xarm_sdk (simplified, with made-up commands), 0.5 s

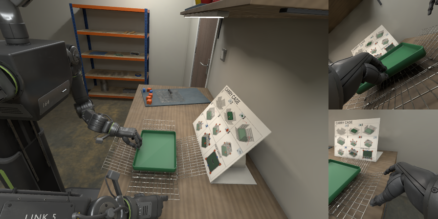R 513 -271 940, 1 67 -74, 100 -1 0, 51, tips 13 -4 105, 13 83 105, 5 37 63, -8 34 55, -18 33 50. L 430 -5 891, 51 -10 -86, -86 -4 -51, 0, tips 12 -35 103, 20 -44 105, 5 -44 105, -9 -36 47, -18 -35 43. Base. Camera 525 -568 1409, 2 87 -49, 100 1 6
right.set_servo_cartesian([512.6, -271.3, 939.7, 179.7, -42.0, 89.4])
right.set_gripper_position(543)
right.move_thumb(12.7, -4.0, 104.7)
right.move_index(13.1, 83.4, 105.0)
right.move_middle(5.3, 36.7, 62.7)
right.move_ring(-8.3, 33.9, 55.4)
right.move_little(-18.2, 32.8, 50.4)
left.set_servo_cartesian([429.7, -5.4, 891.0, -149.3, -5.8, -91.0])
left.set_gripper_position(0)
left.move_thumb(12.5, -35.2, 102.9)
left.move_index(20.0, -43.6, 105.4)
left.move_middle(5.3, -44.2, 104.8)
left.move_ring(-8.8, -35.8, 46.7)
left.move_little(-18.3, -35.0, 42.8)
base.move(0.0, 0.0, 0.0)

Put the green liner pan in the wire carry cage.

right.set_servo_cartesian([512.5, -271.6, 939.8, 179.6, -41.9, 89.5])
right.set_gripper_position(547)
right.move_middle(4.9, 36.1, 63.4)
right.move_ring(-8.3, 33.9, 55.2)
right.move_little(-17.9, 33.2, 50.3)
left.set_servo_cartesian([429.4, -6.3, 875.4, -150.5, -6.8, -89.2])
left.move_thumb(20.8, -78.2, 67.0)
left.move_index(11.0, -12.6, 83.4)
left.move_middle(2.3, -18.3, 81.8)
left.move_ring(-9.0, -36.1, 46.4)
left.move_little(-17.9, -34.9, 42.8)
base.move(0.0, 0.2, 0.0)
